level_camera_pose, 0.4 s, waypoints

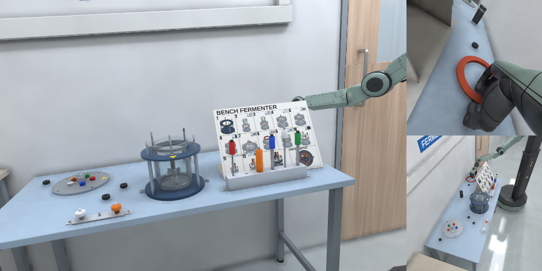R 339 442 1312, -1 100 0, -98 -1 19, 18, tips 22 30 128, 23 81 129, 8 52 89, -13 48 80. Base. Camera 439, -2 24 97, 100 8 0
R585611578499600500402499519018t500500500i500500500m500500500r500500500 B500500500

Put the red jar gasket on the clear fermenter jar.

R585611578500600500402500519011t500505500i500495501
